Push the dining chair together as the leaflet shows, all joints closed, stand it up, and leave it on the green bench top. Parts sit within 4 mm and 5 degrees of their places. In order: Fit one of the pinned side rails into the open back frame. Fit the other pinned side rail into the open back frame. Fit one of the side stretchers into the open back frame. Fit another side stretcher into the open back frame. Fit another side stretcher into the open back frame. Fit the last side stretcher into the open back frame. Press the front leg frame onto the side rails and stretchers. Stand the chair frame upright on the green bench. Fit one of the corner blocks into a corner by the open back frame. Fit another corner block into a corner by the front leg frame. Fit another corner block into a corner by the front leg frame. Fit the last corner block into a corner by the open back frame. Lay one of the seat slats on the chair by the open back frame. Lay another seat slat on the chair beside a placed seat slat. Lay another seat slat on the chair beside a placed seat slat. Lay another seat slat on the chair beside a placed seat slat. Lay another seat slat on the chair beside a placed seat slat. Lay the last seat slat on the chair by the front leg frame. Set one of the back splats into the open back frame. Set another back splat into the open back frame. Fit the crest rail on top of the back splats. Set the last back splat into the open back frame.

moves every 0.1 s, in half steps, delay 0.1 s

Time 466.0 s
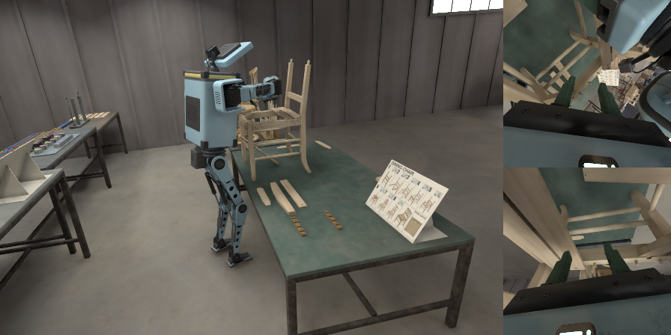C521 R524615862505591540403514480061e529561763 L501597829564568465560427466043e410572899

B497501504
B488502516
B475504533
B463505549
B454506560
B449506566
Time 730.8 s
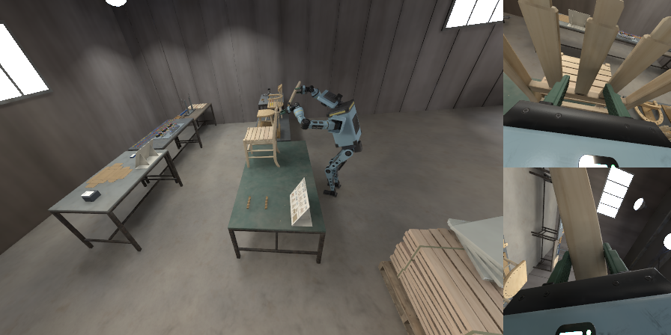C535 R633672933401501516492410457057e743724930 L568711833407534513513499599063e630725757

R494474515470500518500
R494480515471500516500
R493482517471500516500
R494482515472500514500
R495486514476500512500
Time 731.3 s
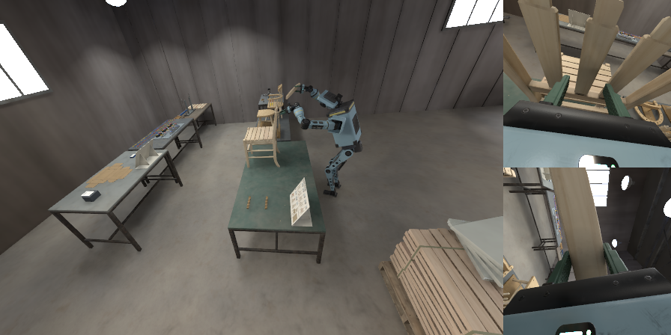C535 R631666937402490517507402483057e738727927 L569711833407534513513499599063e630725757

R497490508486500509500
hold
R501498498499500502500
hold
R500498500499500502500
hold
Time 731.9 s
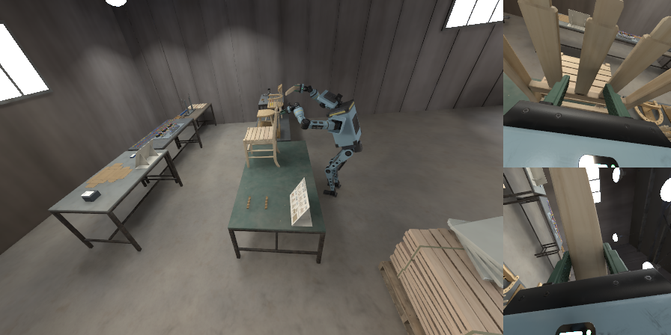C535 R630665939403487519512401492057e737728926 L569711833407534513514499599063e630725757

hold
hold
L503498500
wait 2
L500500500
B499502505
B496506519
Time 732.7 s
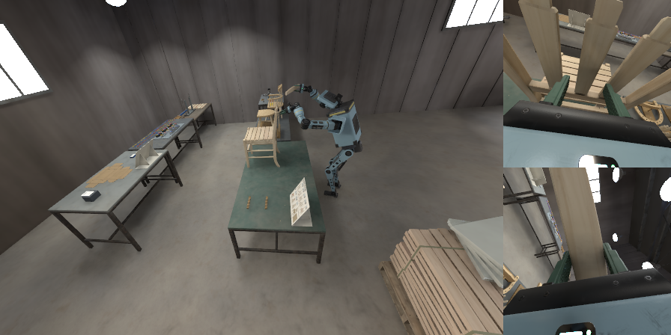C535 R629665938403487518512401492057e736728926 L569711832407534513513499599063e631725757

B493512537
B490517552
B489520558
B489519555
B492514543
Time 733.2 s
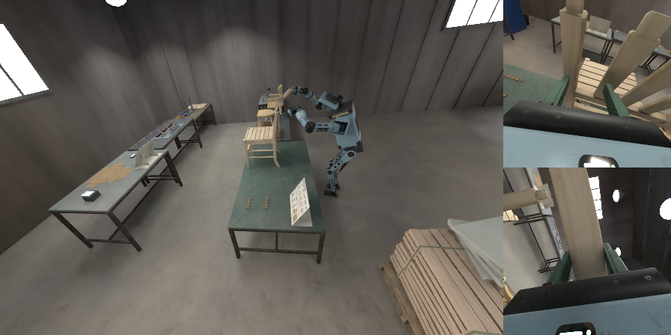C535 R606665902401487500513401494057e714728910 L565711787406534496495499600063e640725724

B495507524
B501504512
B510508517
B520516535
B526524551
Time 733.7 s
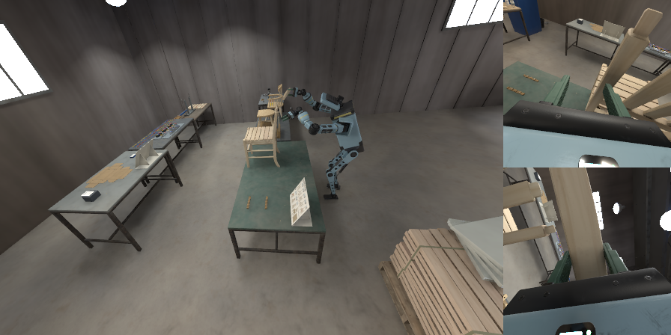C535 R594665886401486491514401496057e698728902 L563710768407534487486500599063e642725710

B529528558
B527526555
L506496502500500500500 B522520543
B513512526
L507494508
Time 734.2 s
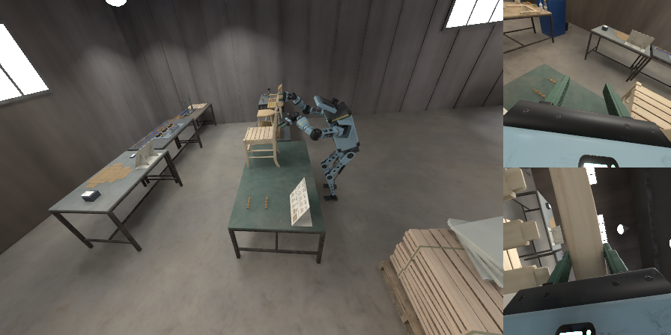C535 R561665846404487474514401498057e663728882 L552711724411535471469499595063e641725684

hold
R510496507
hold
hold
hold
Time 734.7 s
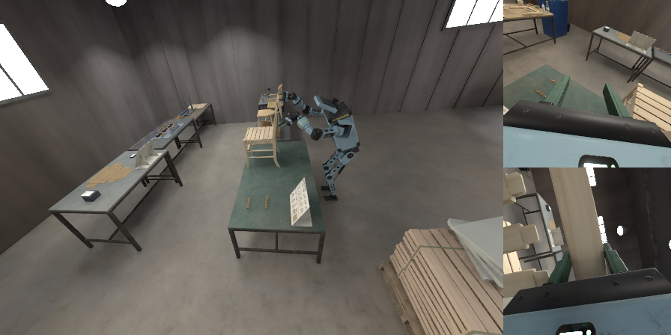C535 R562665847404487474514401498057e664728883 L553711725411535471469499595063e641725684

hold
hold
hold
hold
R497506490
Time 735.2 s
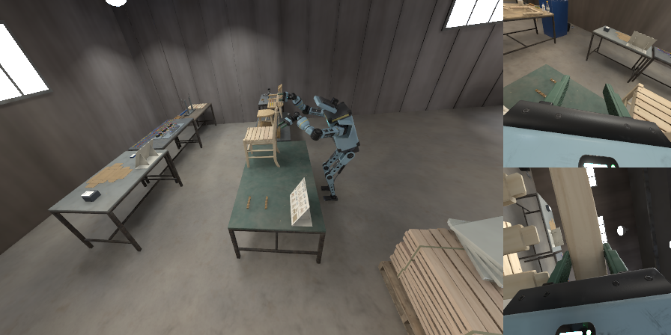C535 R562665847404487474514401498057e664728882 L553711725411535471469499595063e641725684

R497514483498498499500
R496526485
R495532496
R496524502499500502500
hold
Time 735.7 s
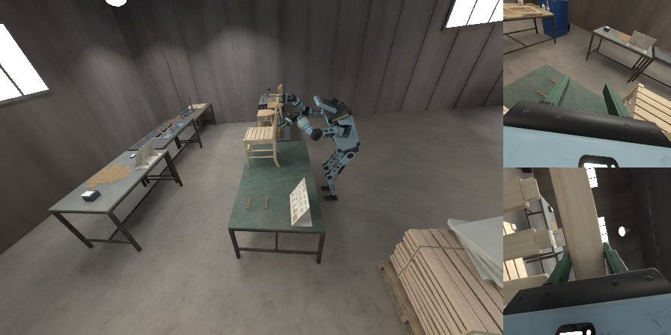C535 R561672845404487474514401498057e663732882 L553711725411535471469499595063e641725684

hold
hold
hold
hold
R500502500
R501506498500502500500
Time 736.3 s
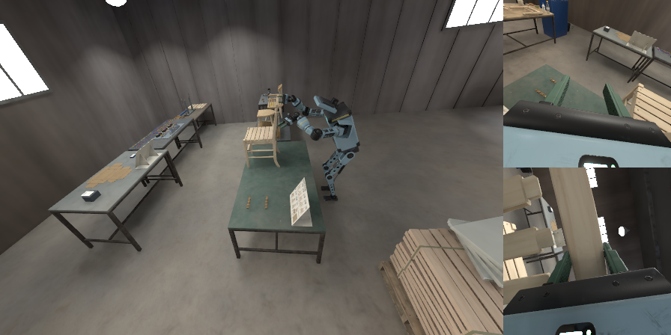C535 R561672845404487474514401498057e663732882 L553711725411535471469499595063e641725684

R500508500
R500508500
R500510500
R498512499
R497510500
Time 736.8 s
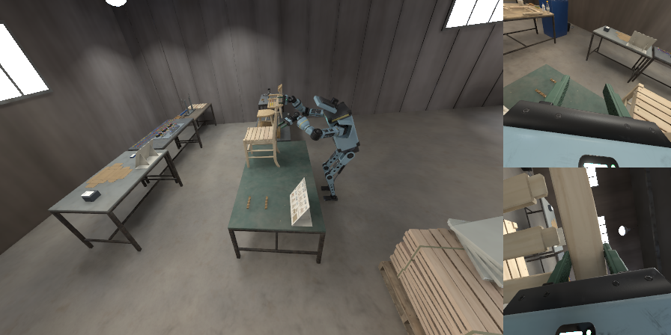C535 R561675845404488474513401498057e664735883 L553711725411535471469499595063e641725684

R497508500
R500506500
R500506500
R500506500
R500508500
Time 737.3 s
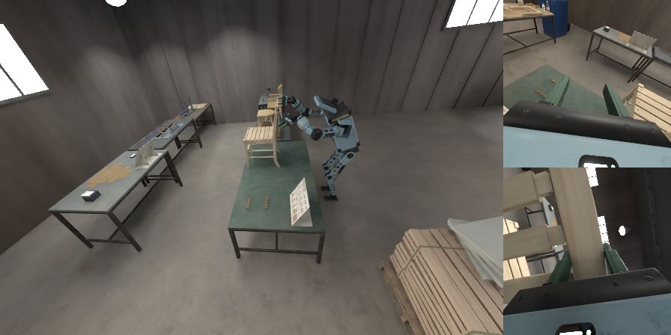C535 R560677845404487474514401498057e664736883 L553711725411535471469499595063e641725684

R498510499498500499500
R498514499
R498514499
R500510497
R501508498
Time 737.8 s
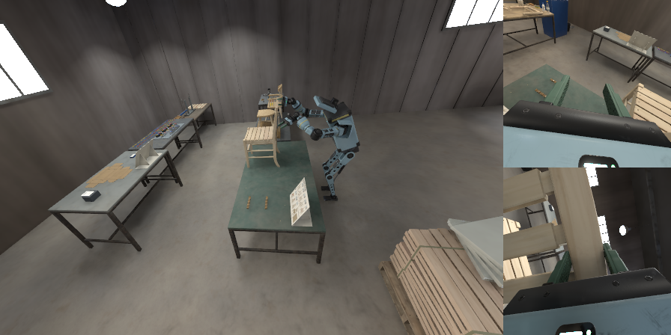C535 R560680845404487475513401498057e664738883 L553711725411535471469499595063e641725684

R500510497
R500512497
R500510497
R500510497e504502508
R501510498e504502508
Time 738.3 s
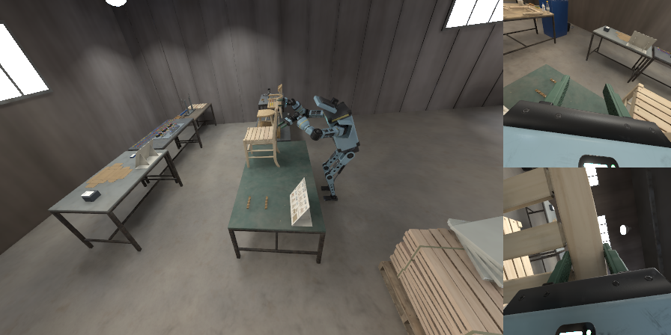C535 R559683845404487475513401499057e664740884 L553711725411535471469499595063e641725684

R501508498
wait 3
R500506497
R500508497
R500510497
hold
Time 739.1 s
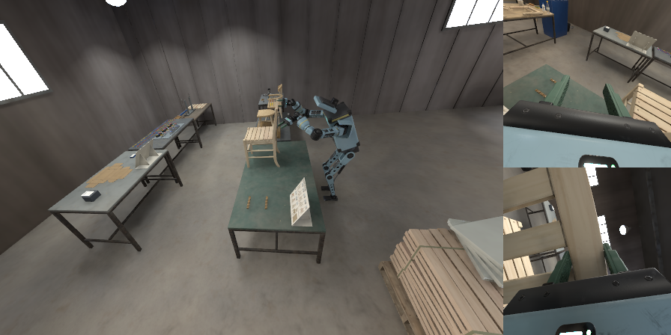C535 R559683845404487475514401499057e665741884 L553711725411535471469499595063e641725684

R500512497
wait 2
R500510497501500498518
hold
R502500501
R503496502
R506498502
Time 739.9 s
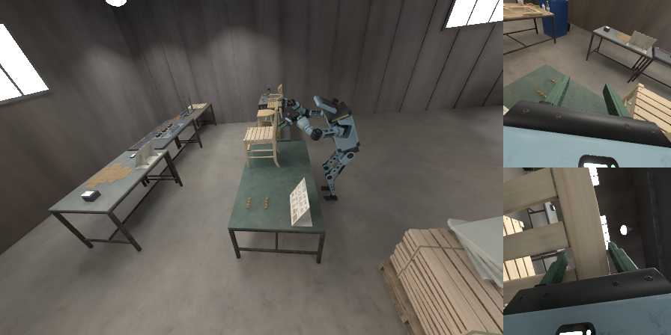C535 R560684845404488475513401498075e665741884 L553711725411535471469499595063e641725684

R512500504
R529504508
R548506513
R563510519
R570510519
